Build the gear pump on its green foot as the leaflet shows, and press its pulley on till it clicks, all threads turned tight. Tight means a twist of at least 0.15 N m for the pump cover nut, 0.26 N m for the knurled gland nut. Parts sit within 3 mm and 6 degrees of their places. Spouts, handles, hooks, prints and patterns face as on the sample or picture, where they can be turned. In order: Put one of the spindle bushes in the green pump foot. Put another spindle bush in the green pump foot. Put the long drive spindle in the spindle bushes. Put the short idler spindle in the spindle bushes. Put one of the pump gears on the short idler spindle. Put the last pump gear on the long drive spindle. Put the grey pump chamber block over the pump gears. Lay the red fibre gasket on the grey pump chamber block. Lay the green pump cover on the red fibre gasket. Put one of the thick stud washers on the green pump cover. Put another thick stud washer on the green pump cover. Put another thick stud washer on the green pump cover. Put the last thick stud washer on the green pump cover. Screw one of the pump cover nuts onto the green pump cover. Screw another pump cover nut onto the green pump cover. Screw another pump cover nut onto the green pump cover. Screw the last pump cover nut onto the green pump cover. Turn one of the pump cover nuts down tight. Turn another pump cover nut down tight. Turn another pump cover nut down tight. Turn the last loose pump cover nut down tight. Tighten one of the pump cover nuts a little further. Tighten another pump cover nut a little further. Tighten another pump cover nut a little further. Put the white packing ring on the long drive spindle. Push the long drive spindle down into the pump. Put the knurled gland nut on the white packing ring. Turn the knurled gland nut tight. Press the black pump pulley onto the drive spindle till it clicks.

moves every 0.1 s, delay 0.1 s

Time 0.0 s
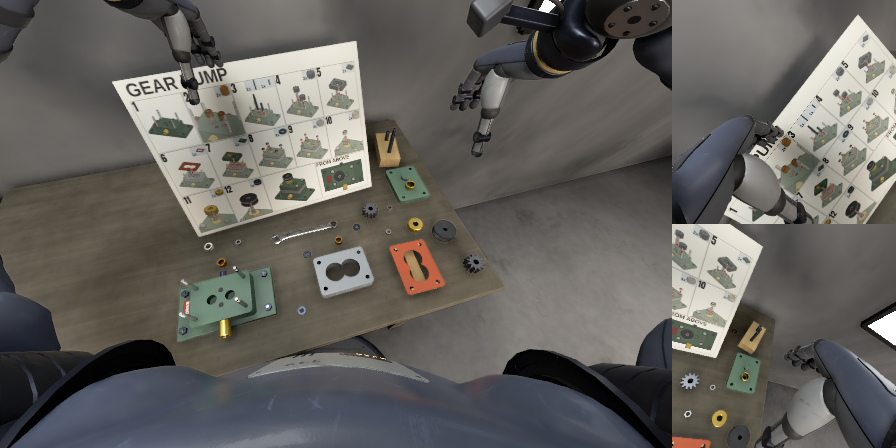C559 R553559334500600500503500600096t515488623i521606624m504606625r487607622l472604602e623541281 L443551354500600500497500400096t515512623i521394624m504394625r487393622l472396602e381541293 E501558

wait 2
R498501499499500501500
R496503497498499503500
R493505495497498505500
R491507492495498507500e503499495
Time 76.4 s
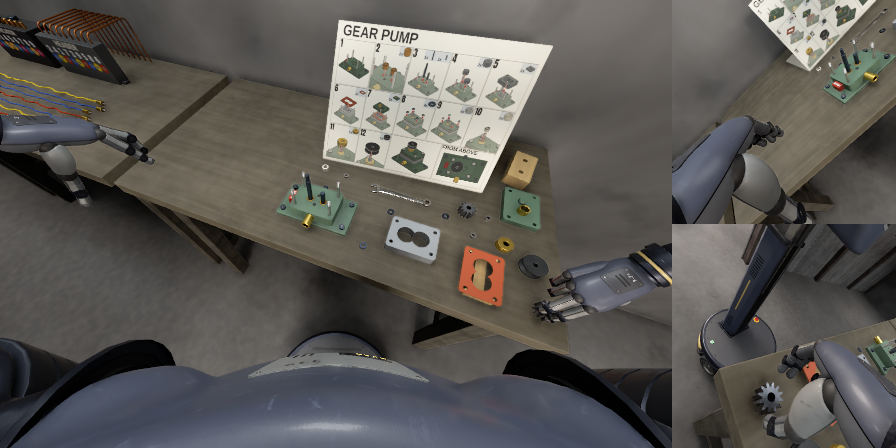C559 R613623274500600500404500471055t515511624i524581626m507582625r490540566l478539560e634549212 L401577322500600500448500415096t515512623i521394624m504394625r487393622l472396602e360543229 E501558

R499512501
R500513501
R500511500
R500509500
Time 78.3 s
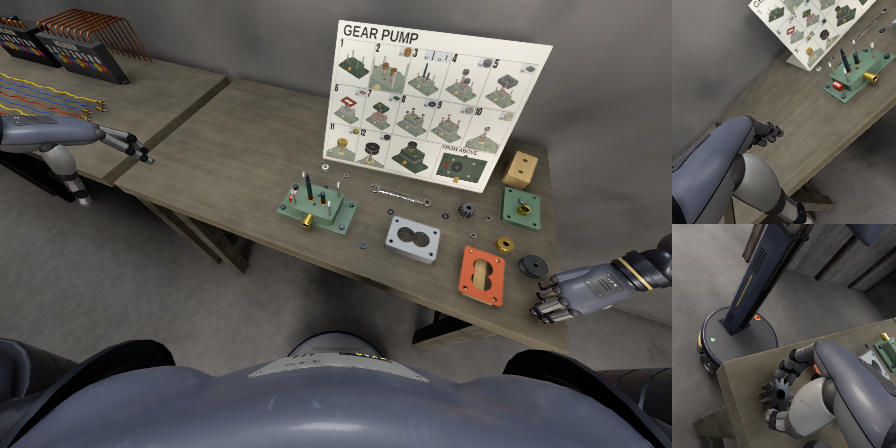C559 R613629274500600500404500471036t515519625i524569626m507570626r490540565l479539559e635549215 L401577322500600500448500415096t515512623i521394624m504394625r487393622l472396602e360543229 E501558

hold
R500499500t501514497i499492498m500494498r500500497l501500497
R500496500t500512498m500492498r500500497
R500494500r500500497l500500498
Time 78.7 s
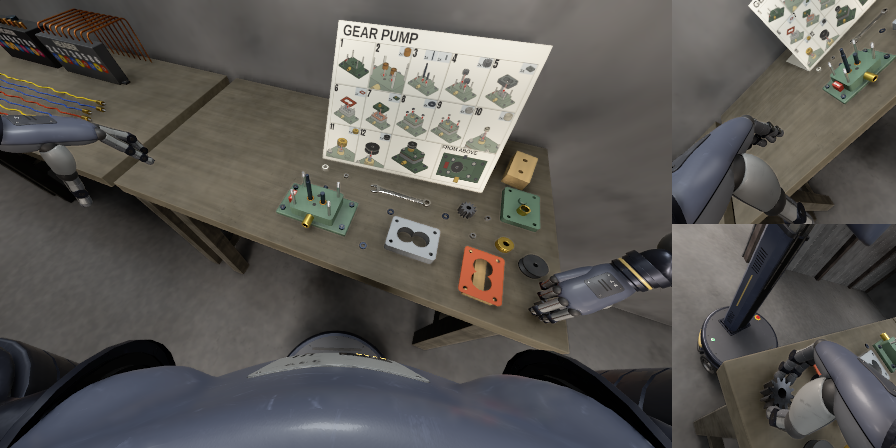C559 R613629274500600500404500471032t515522624i524567625m506571625r490540562l479539556e635549214 L401577322500600500448500415096t515512623i521394624m504394625r487393622l472396602e360543229 E501558

R499492500t500509498i499496499m500493498r500500497l500500498
R499491500t500510498l500500498
R500489500t500511498i499496499r500501497l500501498
R500490500t500513498i499495499l500501498
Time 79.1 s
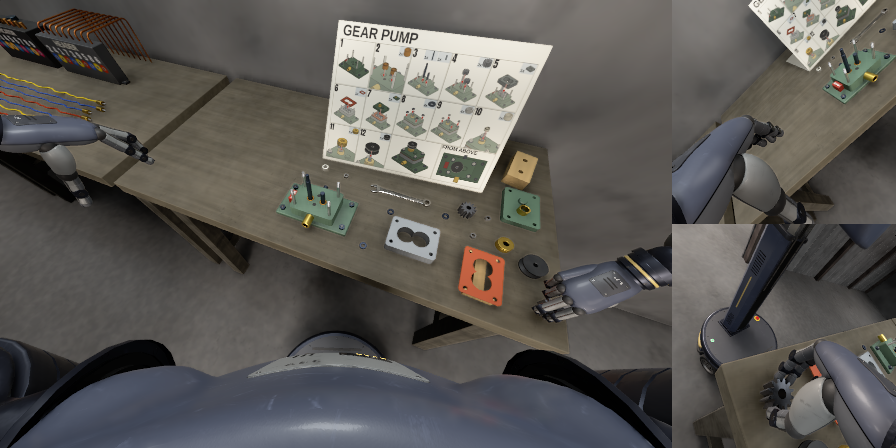C559 R613625274500600500404500471032t515521624i524566625m506570625r490540558l479540553e634549213 L401577322500600500448500415096t515512623i521394624m504394625r487393622l472396602e360543229 E501558

R500494499t501514498i499494499m500492498
Rt501515497r499501499l500501499
Rm501492497
Rt500514497r500502499l500501499
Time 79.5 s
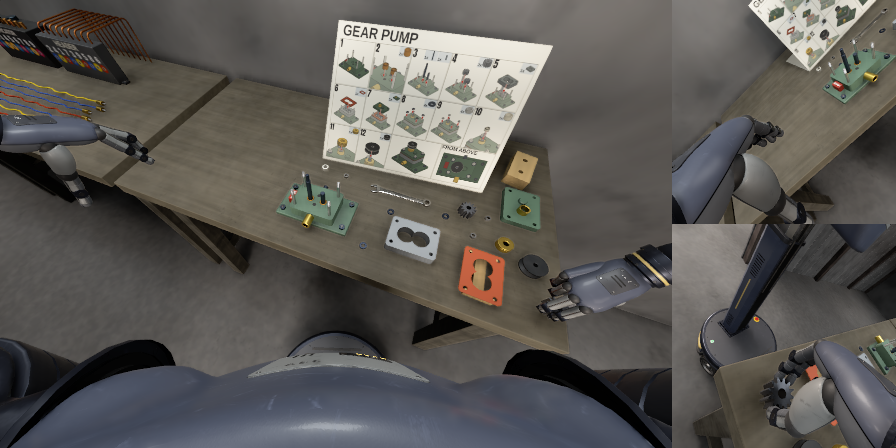C559 R613624274500600500404500471032t515522624i524567626m506570626r490541557l478541552e634549212 L401577322500600500448500415096t515512623i521394624m504394625r487393622l472396602e360543229 E501558

Rm500491497
R498498501500504500500e499503497
R496496502500508500500e498503493
R489494505501513500500e497502491
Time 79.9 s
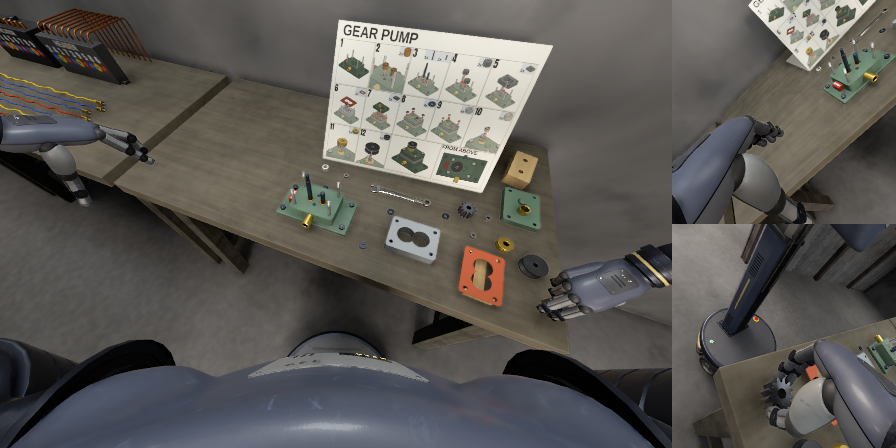C559 R612623274500600500403500475032t515522624i524566626m506570625r490543556l478541551e634549211 L401577322500600500448500415096t515512623i521394624m504394625r487393622l472396602e360543229 E501558

R481493509501516500500e497502491
R473492513500518500500
R466491516500518500500
R458491519500518500500
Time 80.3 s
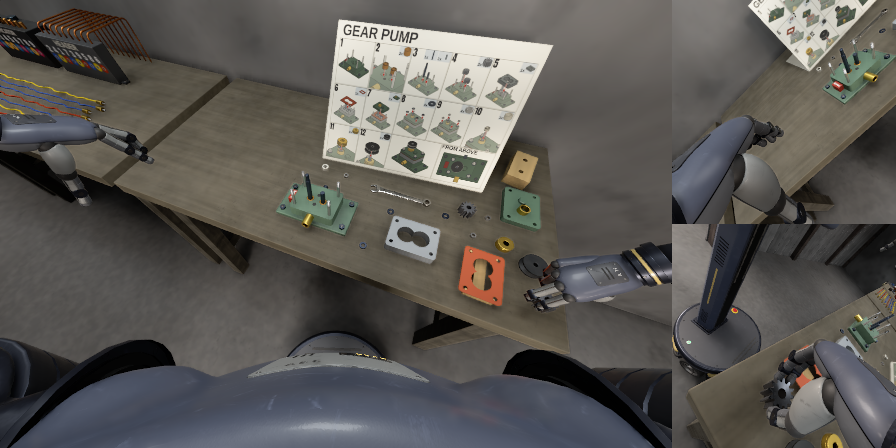C559 R601620280501600500400501502032t515522624i524566626m506570625r490543556l478541551e633550209 L401577322500600500448500415096t515512623i521394624m504394625r487393622l472396602e360543229 E501558

R454491522500518501500
R452490523501518501500
R451490523501518500500
R451491524500518500500
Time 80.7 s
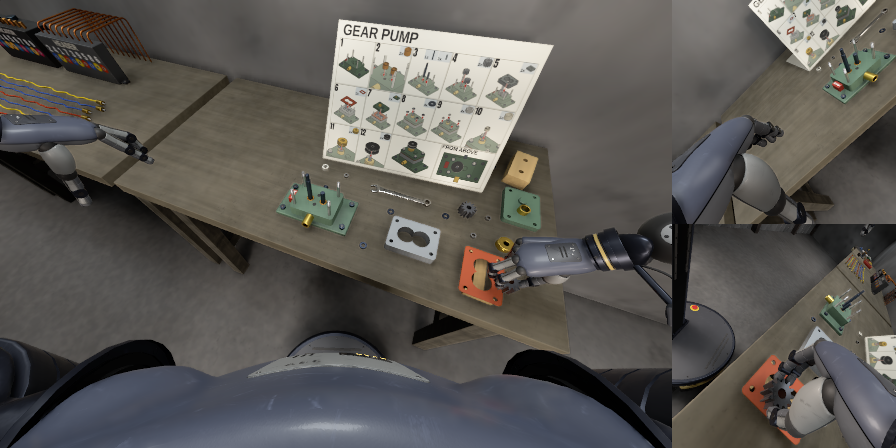C559 R580616290501600500404501529032t515522624i524566626m506570625r490543556l478541551e635549216 L401577322500600500448500415096t515512623i521394624m504394625r487393622l472396602e360543229 E501558

R452491526500518500500
R453491527501518500500
R453491527501518501500
R454491528501518501500
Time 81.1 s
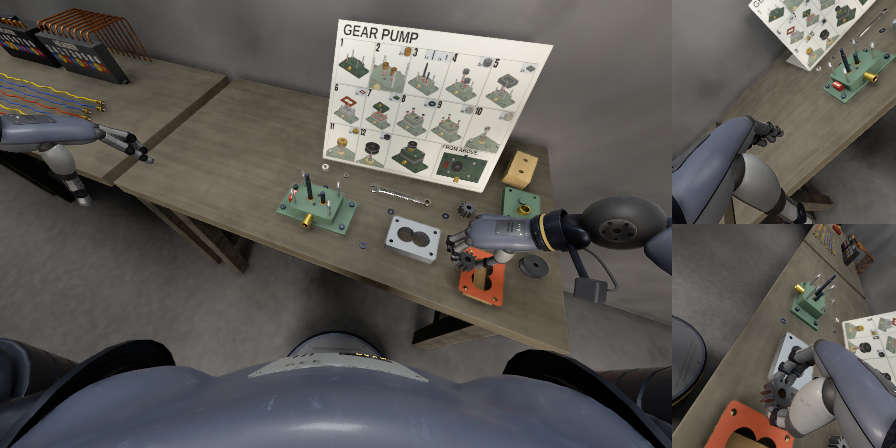C559 R563613300501600500413501550032t515522624i524566626m506570625r490543556l478541551e637549236 L401577322500600500448500415096t515512623i521394624m504394625r487393622l472396602e360543229 E501558

R456491529500519500500
R456491530500519500500e486498570
R455490530501519500500
R454489530501519500500
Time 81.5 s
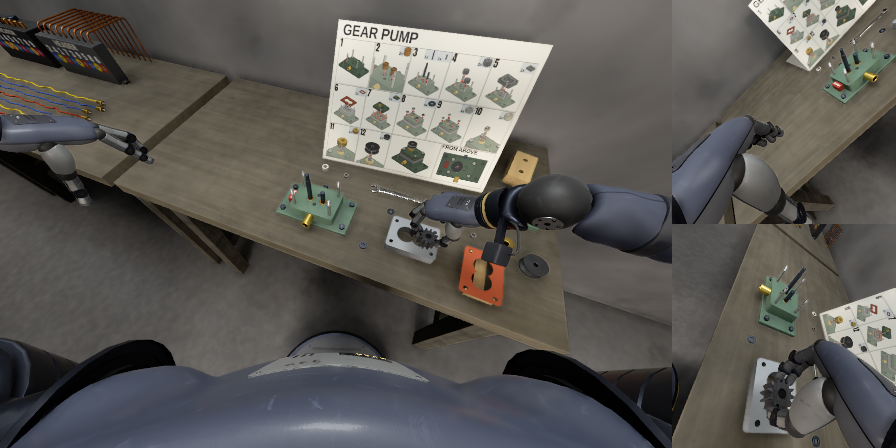C559 R543609312500600499430501571032t515522624i524566626m506570625r490543556l478541551e631549266 L401577322500600500448500415096t515512623i521394624m504394625r487393622l472396602e360543229 E501558

R453489528501519501500
R453489527501519501500
R454489527500518500500e449495559
R453489526500518500500
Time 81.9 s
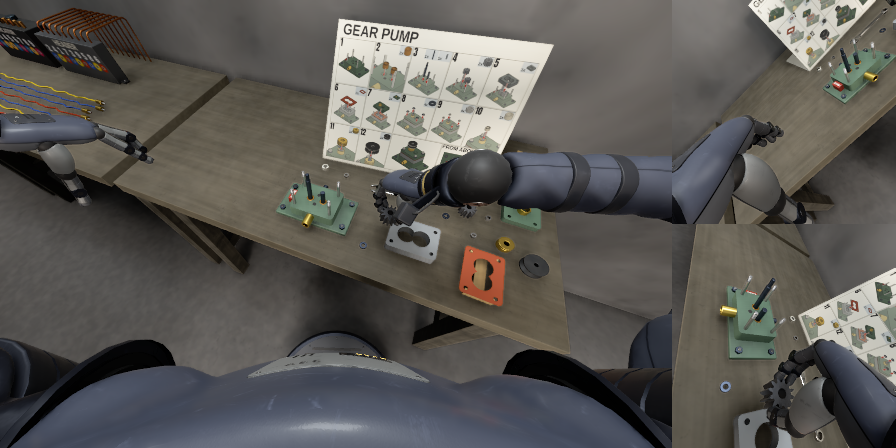C559 R521604326500600500455500589032t515522624i524566626m506570625r490543556l478541551e612549294 L401577322500600500448500415096t515512623i521394624m504394625r487393622l472396602e360543229 E501558

R453489526500518500500
R455491524500518500500
R458493523501518500500
R463498520501518500500e447499523
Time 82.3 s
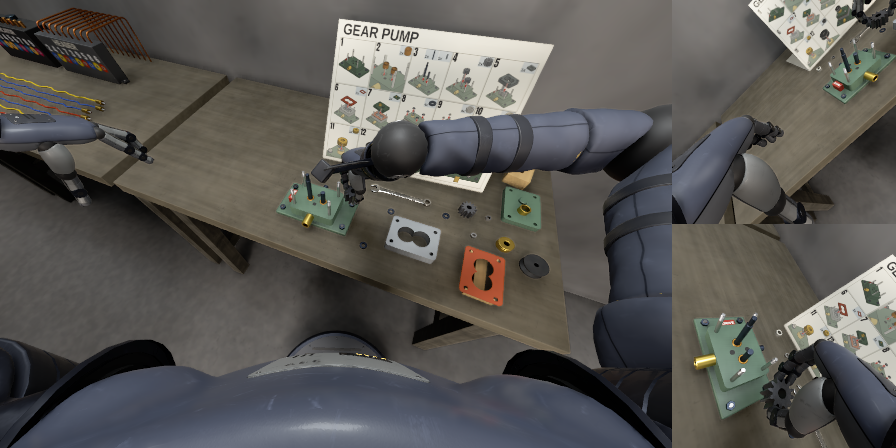C559 R504601336500600500478500597032t515522624i524566626m506570625r490543556l478541551e588548310 L401577322500600500448500415096t515512623i521394624m504394625r487393622l472396602e360543229 E501558

R468502517500518500500e452500517
R477506512500518500500e460502511
R485510508501516500500
R493513504501511500500
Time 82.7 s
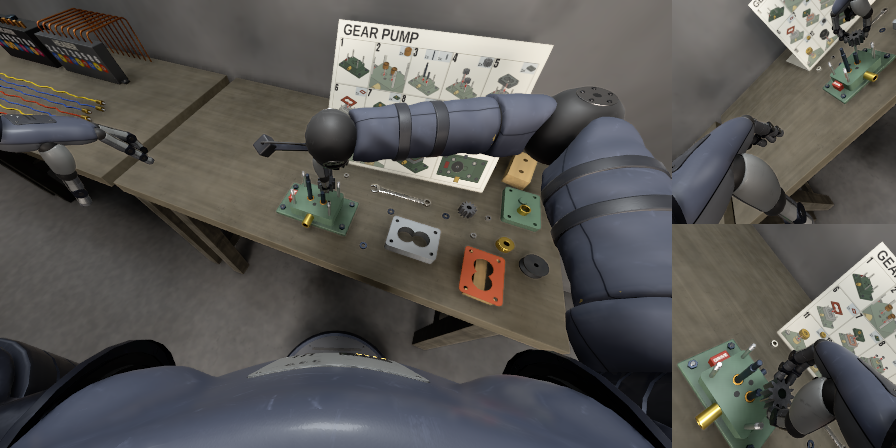C559 R491603343500600500507500600032t515522624i524566626m506570625r490543556l478541551e570549316 L401577322500600500448500415096t515512623i521394624m504394625r487393622l472396602e360543229 E501558

R498513501500506500500
R501508500
hold
hold
